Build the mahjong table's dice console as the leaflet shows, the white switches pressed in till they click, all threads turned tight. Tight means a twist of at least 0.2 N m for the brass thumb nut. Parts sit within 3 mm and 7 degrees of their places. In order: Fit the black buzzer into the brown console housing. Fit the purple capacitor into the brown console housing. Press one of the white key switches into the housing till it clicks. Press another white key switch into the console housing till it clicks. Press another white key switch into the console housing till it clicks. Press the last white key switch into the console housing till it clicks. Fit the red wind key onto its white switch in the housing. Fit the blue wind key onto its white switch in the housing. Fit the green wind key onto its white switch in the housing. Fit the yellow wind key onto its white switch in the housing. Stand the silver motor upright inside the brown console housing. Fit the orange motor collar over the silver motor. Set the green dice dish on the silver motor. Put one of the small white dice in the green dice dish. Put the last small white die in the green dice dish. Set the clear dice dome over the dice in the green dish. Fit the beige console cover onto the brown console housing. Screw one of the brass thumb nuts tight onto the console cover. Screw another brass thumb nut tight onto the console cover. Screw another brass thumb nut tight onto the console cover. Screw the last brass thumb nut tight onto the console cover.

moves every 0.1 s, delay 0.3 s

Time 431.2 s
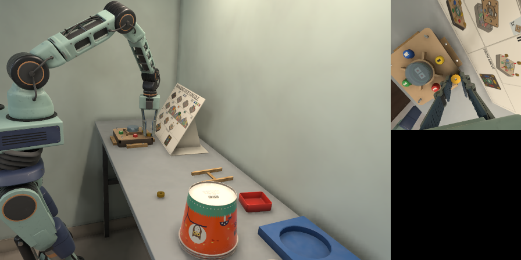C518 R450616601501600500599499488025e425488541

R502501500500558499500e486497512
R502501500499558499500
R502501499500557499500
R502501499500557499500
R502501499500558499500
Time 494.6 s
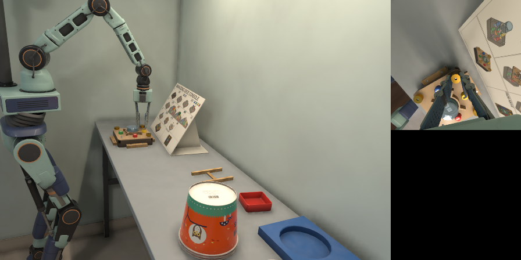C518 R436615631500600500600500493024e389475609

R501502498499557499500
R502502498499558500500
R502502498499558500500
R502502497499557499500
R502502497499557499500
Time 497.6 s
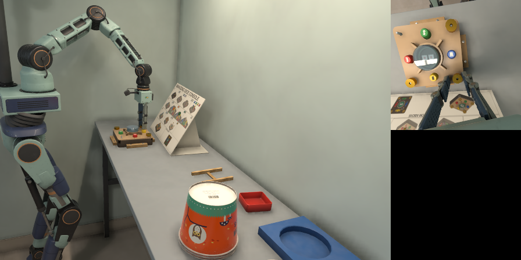C518 R436616630500600499422501563036e373487648

R500499500500440500500
R500500500500440500500
R500500500500441501500
R500500500500441501500
R500500501500440501500
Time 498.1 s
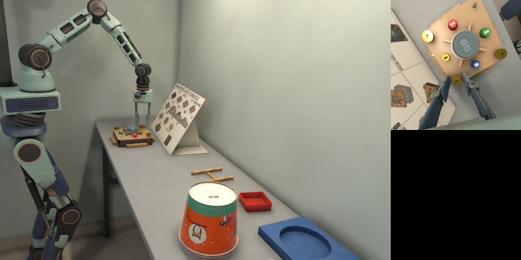C518 R436616630501600499410500457036e377480637

R500500501500440501500
R500500500500441501500
R500500500500441501500
R499500500500441501500
R500500500500440500500
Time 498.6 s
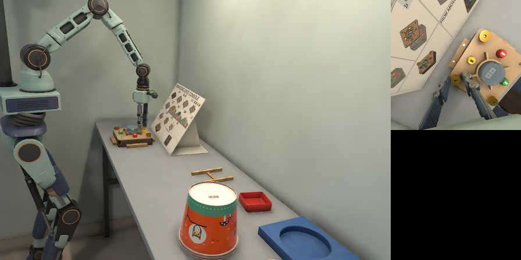C518 R436616630500600499489499401036e382477625

R500500500500441500500e506498482
R499500501500441501500
R499500501500441501500
R500500500500440501500
R500500500500441501500
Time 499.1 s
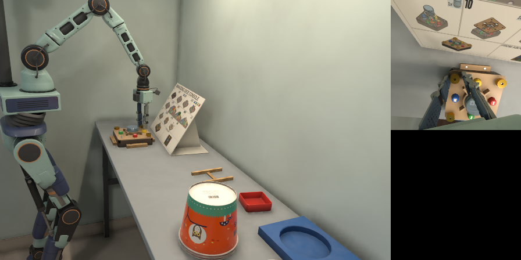C518 R436616630501600499584499446036e386475615

R500500500500441500500
R500500500501440500500
R499500500501440501500
R500500500500441501500
R500500501500441500500
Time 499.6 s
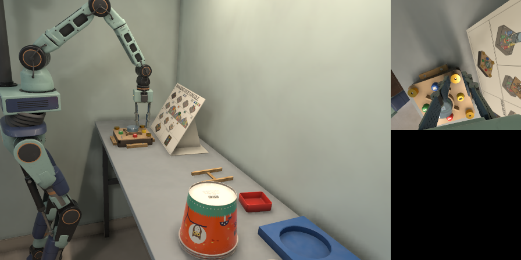C518 R436616630501600499585500552036e391476603

R500500501501441500500e505505482
R499500500500442500500
R500500500500451500500
R500500500500462500500
R500500500500474500500
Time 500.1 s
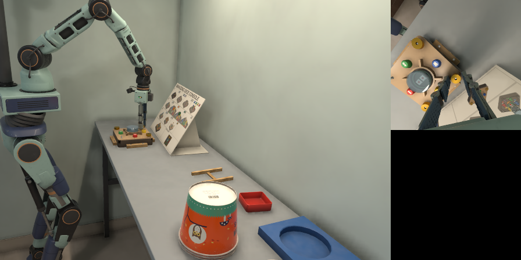C518 R436616630500600499492501600036e395479593

R499501500500482500485
R500500500500491500500
hold
hold
hold
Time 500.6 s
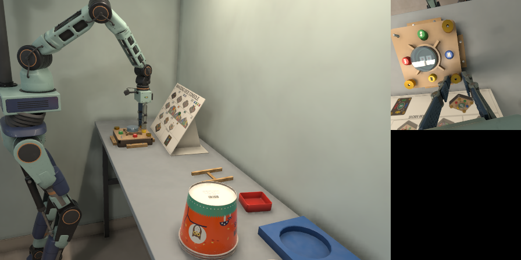C518 R436616630501600499448501585028e396481588

hold
R500500500500500500494
hold
hold
hold
hold
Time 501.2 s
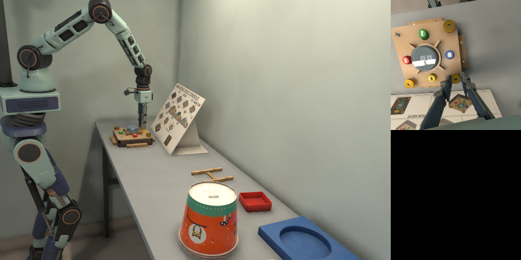C518 R436616630501600499448501585026e396481588

R500500500500525500500
R500500500500550500500
R500500500500559500500
R501500500500560500500
R501500499500560500500
R501500499499560500500
R501500499499559499500
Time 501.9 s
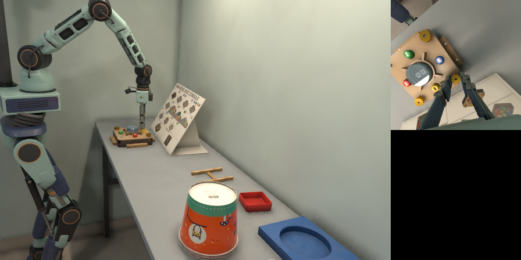C518 R436616630500600499515501599026e394478596

R501500499499560499500
R501500499499560500500
R501500499500559500500
R501500500500559499500
R501500500499560499500
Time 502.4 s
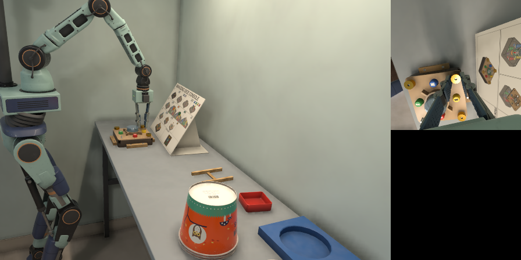C518 R436616630500600499598500518026e390476607

R502500500499559499500
R502500500500559499500
R502500499500560499500
R503500499500559499500
R503500499499560499500
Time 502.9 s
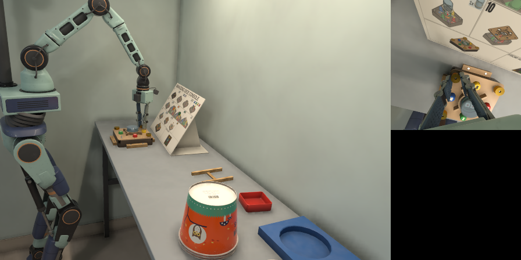C518 R435616630500600499569500427024e385476618

R503500498499560499500
R503500497499559499500
R503500497499560498500
R503500496499560498500
R503500496499560499500
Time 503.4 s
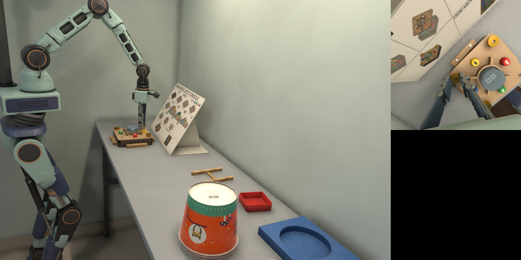C518 R435616631499600500465500407024e381478629

R503500496499559499500
R502500495498560499500
R502500495498561499500e490514526
R502500495498560499500e490515525
R501500495498559499500e491515522
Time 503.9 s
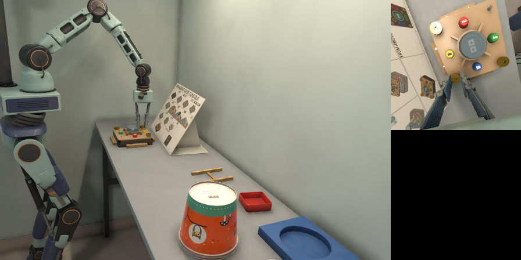C518 R436616631500600501400500490024e376482640

R501500495499559499500e491515520
R501500495499550499500
R501500495498538499500
R501500496498527500500
R501500496499518500511
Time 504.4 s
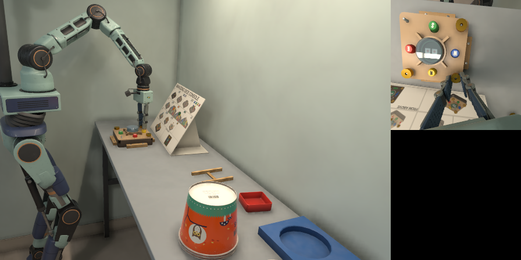C518 R436616631500600501452500588024e372489650

R500500496499509500500
R499501497499503500500
hold
R499501500499495500500
R499500500500475500500
